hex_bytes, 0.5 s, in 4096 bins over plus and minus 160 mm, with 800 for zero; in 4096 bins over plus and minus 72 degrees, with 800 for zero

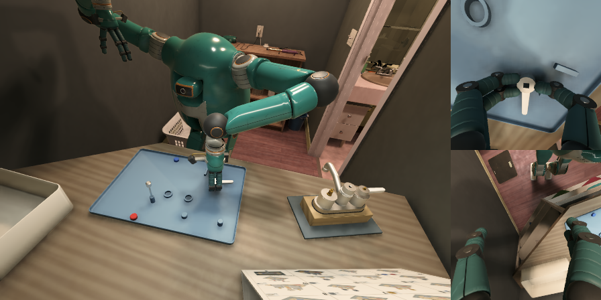R -427 235 870, 1 100 0, 83 -1 -55, 126, tips 0 -75 146, 12 74 147, -12 74 147. L -4 536 477, 0 100 -1, -11 1 99, 20, tips 0 21 128, 12 -16 131, -12 -16 130. Base. Camera 545, 4 63 78, 100 -7 0

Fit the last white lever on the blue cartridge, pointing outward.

8008008008008008000008008008008008008008008008007FD80170E800800800F658007F38058008147F880080D7F7800800800
